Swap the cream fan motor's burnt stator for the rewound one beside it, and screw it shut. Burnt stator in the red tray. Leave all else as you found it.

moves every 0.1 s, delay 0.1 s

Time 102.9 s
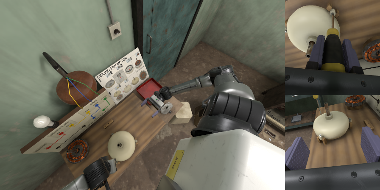C565 R509669301428509432431500573094e608616333 L460667226500600500404500473029e406583178

L500503500500475500500
L500503500500451500500
L500503500501440500500e504526478
L500503499501440499500
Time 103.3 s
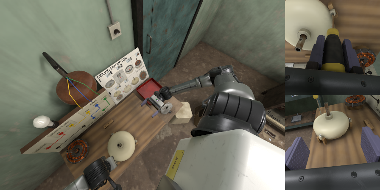C565 R509669301428509432431500573094e608616333 L460667226499600500424499434029e406587175

L500503499501439499500
L500502499501438499500
L501503500501438499500e508524481
L501503500501439499500
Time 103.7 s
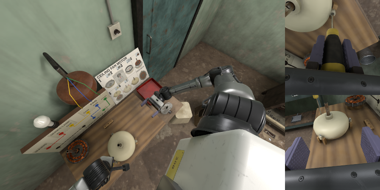C564 R508671301427509433432500574094e607617331 L458669226499600500500500400029e406599168

L501503500501439499500
L501503500502439499500
L501503500502439499500e511522485
L501503501502439499500
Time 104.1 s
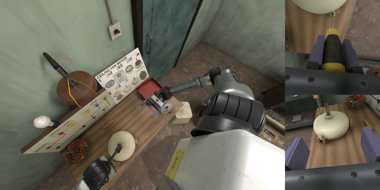C564 R508671301427509433432500574094e607617331 L458669226499600499576500435029e410608162

L501503501502439499500
L501503501502438500500
L501503502502439500500
L501503502502438500500e515520489
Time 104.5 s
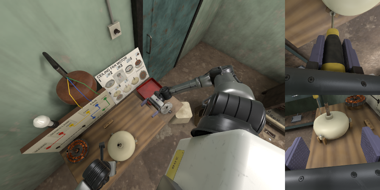C565 R509669301428509432431500573094e608616333 L460667225499600499598501518029e418615156

L500503502502439500500
L500502502502439500500
L500502502502439500500
L500502502502439500500
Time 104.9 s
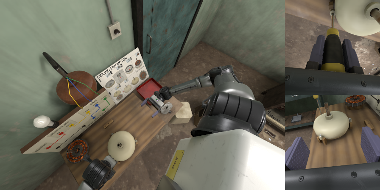C565 R509669301428509432431500573094e607616333 L460667226500600499550501587029e424624153

L499502502502439500500
L499502501501443500500e519519493
L499498501501462500500e509508496
L500494501501488501500e495495500
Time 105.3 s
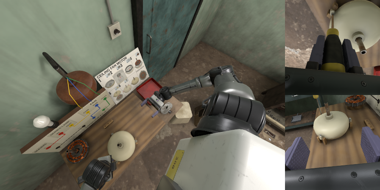C565 R509669301428509432431500573094e607616333 L460667226500600499472501596029e432633150

L500494500501519500500e483482504
L499498499500543500500e479478505
L499499499500555500500
L500499500500559500500
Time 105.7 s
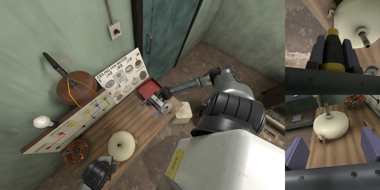C565 R509669301428509432431500573094e607616333 L460666226500600500507500600029e427627152

L500499500500560500500
L499500499500559500500
L499500499500560500500e484477508
L500500499500560500500
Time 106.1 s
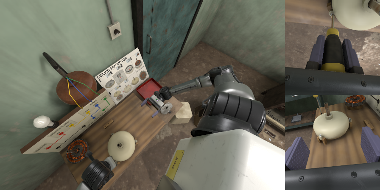C565 R509669301428509432431500573094e607616333 L460666226500600500581500559029e421619154

L499499500500558500500e489484507
L500500500500557500500
L500500500500558500500
L499499500500559500500
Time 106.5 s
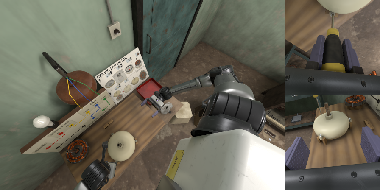C565 R509669301428509432431500573094e608616333 L460666226500600501598500478029e415611157

L499499500499559500500
L499500500499559500500e490478514
L500500501500560500500
L499499501500560500500
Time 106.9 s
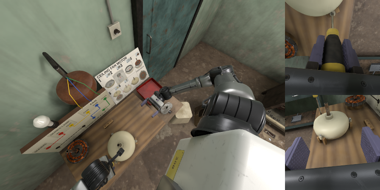C565 R509669301428509432431500573094e608616333 L460666226500600500547500412029e411603162

L500499501500560500500
L500500501500560500500e492475517
L500500501500560500500
L500499500500560500500
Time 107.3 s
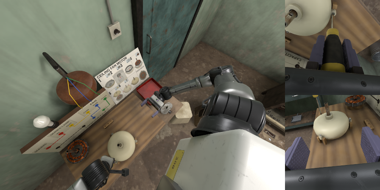C565 R509669301428509432431500573094e607616333 L460666226500600501462500407029e408594168

L500499500500560500500
L500500500500558500500
L500503501499540500500e499484518
L501507500499517500500
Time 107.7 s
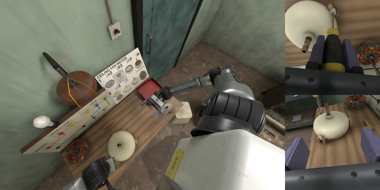C565 R509669301428509432431500573094e607616333 L460666226500600501406500466029e406584175

L501507500
hold
hold
L500503500500476500500
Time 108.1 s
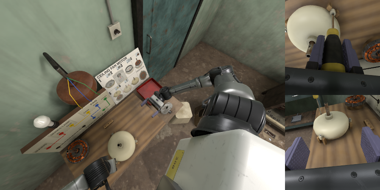C564 R508671301427509433432500574094e607617331 L458669227500600500403500474029e403585180

L500502499500451500500
L500502499501440500500
L500503499501439499500e505525478
L500503500501439499500
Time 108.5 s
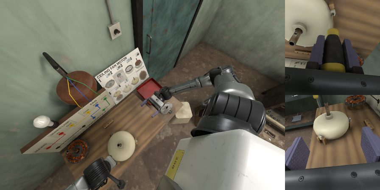C565 R509669301428509432431500573094e607616333 L460667226499600500440499420029e407590172

L500502500501439499500
L501503499501439499500
L501503500501439499500
L501503500501439499500e510522484
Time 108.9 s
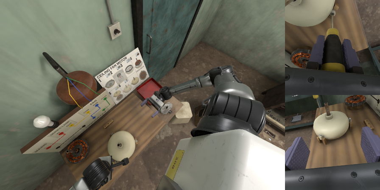C565 R509669301428509432431500573094e608616333 L460667226499600499523500403029e410600165

L501503500501439499500
L501503500502439499500
L502503500502439499500
L502503501502439500500
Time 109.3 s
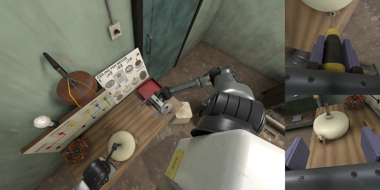C564 R508671301427509433432500574094e607617331 L458669226499600499588500453029e411610161

L501503502502439500500e513521489
L501503502502439499500
L500503502502439499500
L501503502502439500500
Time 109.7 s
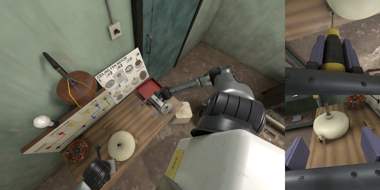C565 R509669301428509432431500573094e608616333 L460667225500600498592501538029e419617156

L501503502502439500500
L500502502502438500500e518521490
L500502502502438500500
L500502502502439501500
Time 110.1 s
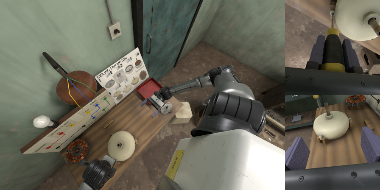C565 R509669301428509432431500573094e607616333 L460667226500600499530501595029e426626152

L500502501502443501500
L499498501502463500500e510508495
L499494501501488500500e494493500
L499494501501519500500e482481504
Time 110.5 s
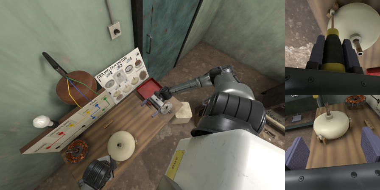C565 R509669301428509432431500573094e607616333 L460667226500600500467500595029e433633150

L499497500500543500500e479478505
L500499499500556500500
L500500499500559500500
L500500499500559500500
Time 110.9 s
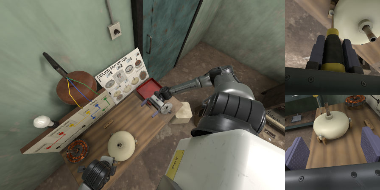C564 R508671301427509433432500574094e607617331 L458667226500600501530500595029e423627153

L499500500500560500500e483478508
L499499500500560500500
L499499499499559500500
L500500499499558500500
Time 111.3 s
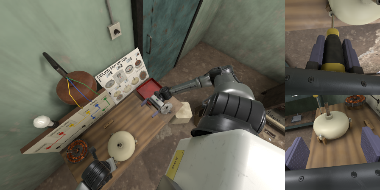C565 R509669301428509432431500573094e607616333 L460666226500600500592500540029e419617155

L500500500500557500500
L499499500500558500500
L499499500500559500500
L499500501500560500500
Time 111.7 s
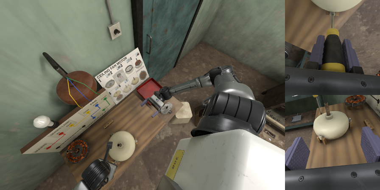C565 R509669301428509432431500573094e607616333 L460666225500600500591500458029e414609159

L500500501500560500500
L500500500500560500500
L499499500500559500500
L499499501500559500500e491475516
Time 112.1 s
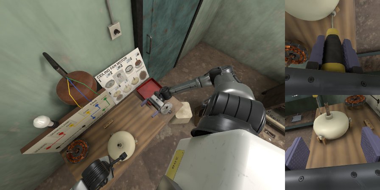C565 R509669301428509432431500573094e607616333 L460666226500600500526501404029e410601163

L500500501499560500500
L500500501499560500500
L500499500500560500500
L500499500500560500500
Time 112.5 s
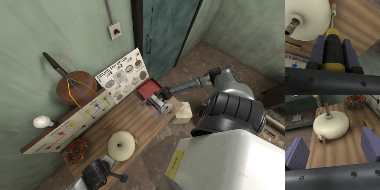C565 R509669301428509432431500573094e607616333 L460666226500600500443500418029e407591170

L500500501500558500500e497476521
L500503501500540500500
L500507500500517500500
L501507499
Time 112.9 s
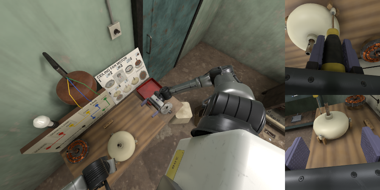C565 R509669301428509432431500573094e608616333 L460666226500600500404500472029e406583177

hold
hold
L500503500500476500500
L500503500500453500500
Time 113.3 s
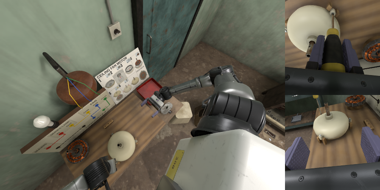C565 R509669301428509432431500573094e608616333 L460667226500600500405500470029e406583178

L500503499501442500500
L500503499501441499500e505524479
L500503500501441499500
L500503500501441499500
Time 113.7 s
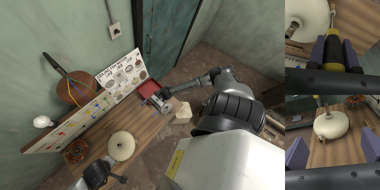C565 R509669301428509432431500573094e608616333 L460667226499600500456499410029e407592171

L501503500501440499500
L501503500501440499500
L501503500501441499500e510522484
L501503500502441499500
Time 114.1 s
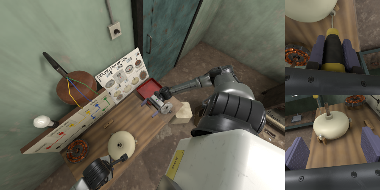C565 R509669301428509432431500573094e608616333 L460667226499600499538499408029e411602164

L501503500502441499500
L502503500502440499500
L502503501501440500500e511521487
L501503501501440500500
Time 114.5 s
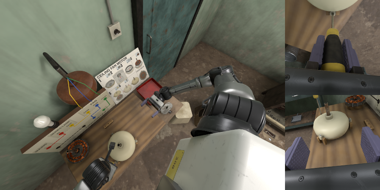C564 R508671301427509433432500574094e607617331 L458669226499600499594500466029e412612160

L501503501502441500500
L501503501502445500500
L501503501502464500500
hold
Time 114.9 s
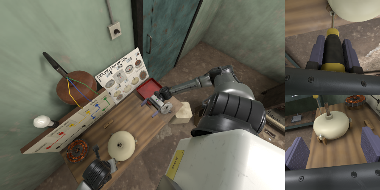C565 R509669301428509432431500573094e607616333 L460667225500600499590501543029e420619155

hold
hold
L500501501501488500500
L500500501501477500500
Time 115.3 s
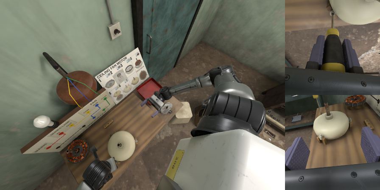C565 R509669301428509432431500573094e608616333 L460667225500600499587501549029e421620154

L500499501502473500500e506507494
L500498501502473500500
L500497501501474500500
L500497501501476500500
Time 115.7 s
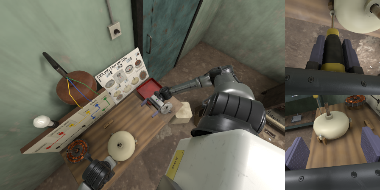C565 R509669301428509432431500573094e608616333 L460667225500600499566501575029e424623153

L500498501501478500500
L500497501501480500500
L500496500500484500500
R499500499 L500494500500488500500
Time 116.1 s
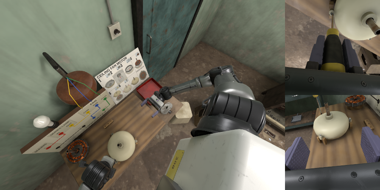C565 R509669301428509432431500573094e607616333 L460665226500600500535500594029e427626151

R494501493501502498500 L500489499500493500500
R487503484502504495493 L498483498
R478505473504507493500 L492478494502500499500
R471506465505510491487 L484476488506500497500
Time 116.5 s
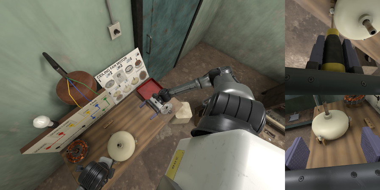C565 R505670297425514435434501575094e607617332 L460660225500600501527499596029e426626151

R467507460506511489500 L470480475511500495500e494465443
R466507458506511489483 L457486463516500492500e505453415
R465506458506512489500 L448492455520500490500e521447403
R466506458506512489494e444516515 L445497452521501490500
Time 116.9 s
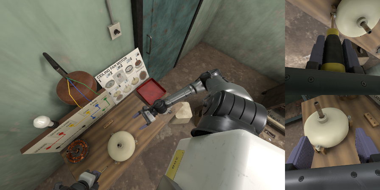C564 R490674280419530450449503586075e598625331 L444654214510598519527479594029e422615131

R469506461507512489500 L444501453522501491500
R470508462507511488495 L444502455522500491500
R471508461506511488500 L446504457521499491500
R472507464506510489500 L449505460519499492500
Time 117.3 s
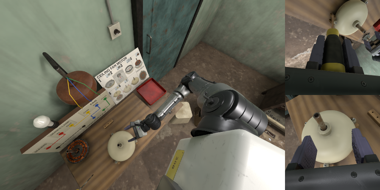C565 R478675263418547466463502593064e575632335 L423653194523585548521448582029e437589100

R478505472505508492500 L460505470516499494500
R484503481503506494500 L473504480512500496500
R493502491 L488503491506500497500
R498501497501501499497
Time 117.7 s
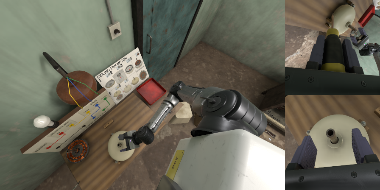C565 R469677251421557478473500596064e559643325 L408655182528571564516430570029e440583096

hold
hold
hold
hold
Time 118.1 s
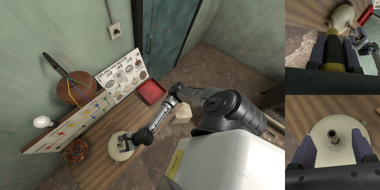C565 R469677251421558479474500596061e558644324 L408655182529571565515430570029e440584096

hold
hold
R496506499
R492512498500500500496
R488517497
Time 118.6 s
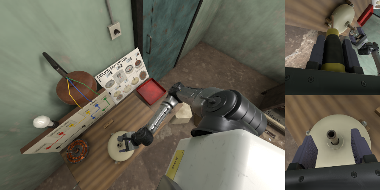C565 R468679251421558479474500596057e558644323 L408655182529571565515430570029e440584096

R487520497
R490520498
R495517498
R498514499
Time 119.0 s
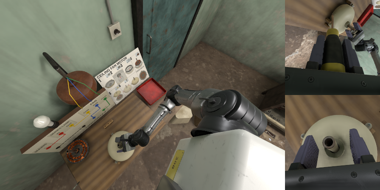C565 R464687250421557479474500596057e555646320 L408655182529571565515430570029e440584096

R500512500499499500500
R500507500
R500503500500500500500
hold
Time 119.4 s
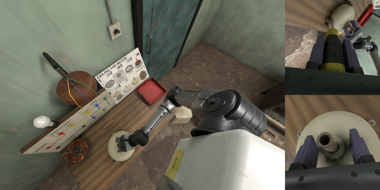C565 R464691250421557478473500596057e555647318 L408655182529571565515430570029e440584096

R500500500500500500460
R500500501500500500460
R500500501500500500460
hold
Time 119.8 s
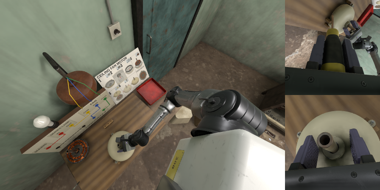C565 R464691250421557478473500596057e555647318 L408655182529571565515430570029e440584096

hold
R500500500500500500460
R500500500500500500460
hold
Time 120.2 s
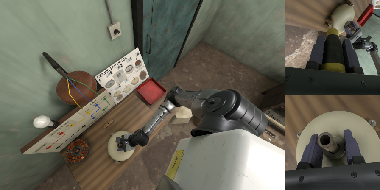C565 R464691250421557478473500596039e555647318 L408655182529571565515430570029e440584096

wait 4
R500497500
R500494500
R500491500
R500491500
R500490500
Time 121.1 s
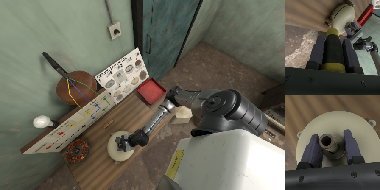C565 R464690250421557478473500596039e555647319 L408655182529571565515430570029e440584096

R500489500
hold
R500497501
hold
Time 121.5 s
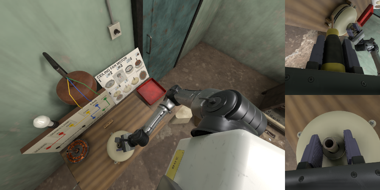C565 R464686250421557478473500596039e554646320 L408655182529571565515430570029e440584096

hold
hold
hold
R500490500
R500479500
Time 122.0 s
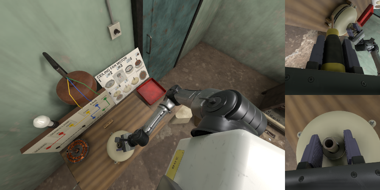C565 R464686250421557478473500596039e554646320 L408655182529571565515430570029e440584096

R500469501
R500463500e495494508
R500459500
R500459501
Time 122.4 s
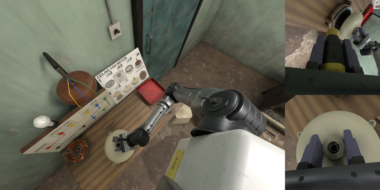C565 R464672250421558478473500596039e552644323 L408655182529571565515430570029e440584096

R502461504
R506465510
R515478523
R524492538
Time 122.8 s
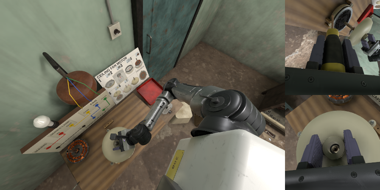C565 R466657252421557478473500596039e549640328 L408655182529571565515430570029e440584096

R531500546
R532503548
R530509546
R528517544
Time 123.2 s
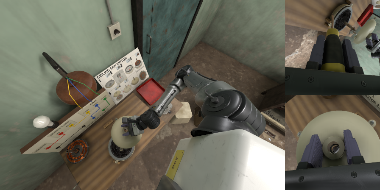C565 R478658271421557478473500596039e566627341 L408655182529571565515430570029e440584096

R526528539
R524536535
R521541531
R518543528
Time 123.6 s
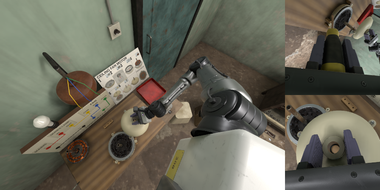C565 R488670288421557477473501596039e583615346 L408655182529571565515430570029e440584096

R516543524
R514541520
R509537513
R504533506
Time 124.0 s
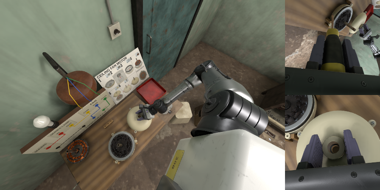C565 R494689297421557477473500596039e591617342 L408655182529571565515430570029e440584096

R501527501
R500520500
R500513501
R500509502
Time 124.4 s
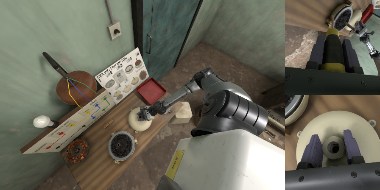C565 R495699298421557478473501596039e592625335 L408655182529571565515430570029e440584096

hold
hold
hold
R500500500500500500519
